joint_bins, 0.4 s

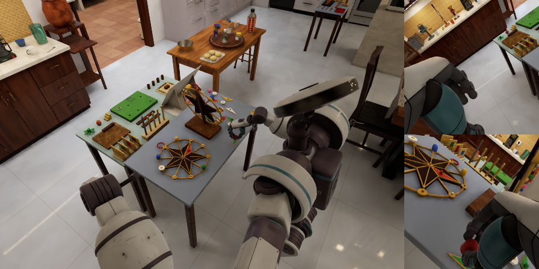R joints -4 39 7 129 39 -67 4, 488 -342 895, 7 2 -100, 96 27 8, 18, tips 21 37 153, 33 75 154, 9 74 154. L joints 77 108 -46 118 97 -67 15, 463 582 1335, 3 0 -100, -100 0 -3, 50, tips 21 -23 153, 34 -93 155, 9 -93 155. Torso joints 546. Base. Camera -61 690 2085, 44 -54 -71, -79 -62 -2

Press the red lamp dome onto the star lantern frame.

155 109 87 132 96 112 139 6 128 128 128 128 128 128 128 128 128 128 128 128 128 128 128 128 108 128 128 128 128 128 128 128 128 128 127 128 128 128
